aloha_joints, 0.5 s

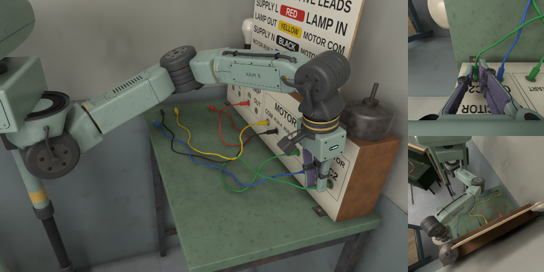R joints -27 109 81 84 -97 -96 -65, 798 -157 91, 21 3 -98, -11 99 0, 11. Torso joints 565. Base. Camera 465 -607 504, 15 84 -52, 98 -17 1
[-0.479, 1.897, 1.410, 1.474, -1.690, -1.669, -1.137, 0.09, 0.565, 0.000, 0.000, 0.000]

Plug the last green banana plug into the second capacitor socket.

[-0.474, 1.890, 1.416, 1.453, -1.661, -1.650, -1.117, 0.00, 0.565, 0.000, 0.000, 0.000]
